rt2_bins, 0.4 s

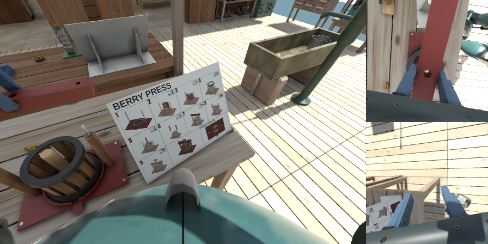R 337 -460 305, 34 0 -94, -77 -57 -28, 52. L 345 341 349, 7 -20 -98, -94 -34 0, 38. Base. Head 0 49. Camera 108 1 543, 66 0 -75, 0 -100 0

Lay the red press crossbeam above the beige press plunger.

0 128 128 128 128 128 128 134 128 128 128 128 128 128 254 135 135 148 128 128
